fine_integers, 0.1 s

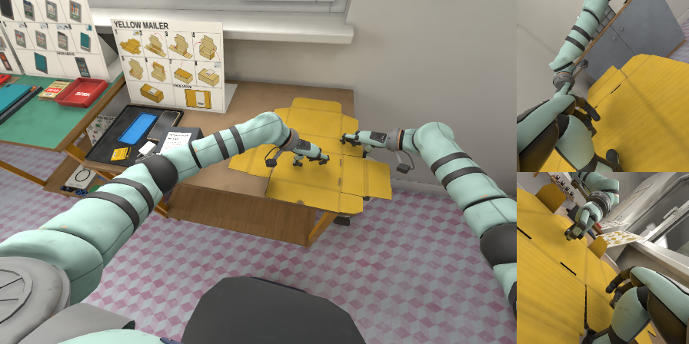R 648 -144 709, 12 39 -91, 26 87 41, 31, tips 13 9 91, 13 69 91, 6 37 62. L 555 -28 717, 4 -21 -98, -15 97 -21, 31, tips 12 -10 91, 13 -70 92, 5 -37 63. Base. Head 14 45. Camera 199 20 1243, 49 17 -86, 24 -97 -6
64840,-14356,70923,4369,29820,6350,3092,1293,936,9080,1299,6915,9100,572,3662,6225,55542,-2768,71681,-2435,30951,-3299,3054,1216,-1010,9074,1308,-6989,9179,502,-3658,6274,0,0,0,2488,7816

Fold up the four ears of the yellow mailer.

64858,-14433,71927,4392,29908,6196,3120,1358,920,8965,1296,6911,9105,573,3662,6235,55530,-2792,71216,-2423,30976,-3306,3175,1260,-872,9047,1308,-7003,9182,581,-3657,6231,7,3,3,2463,7817
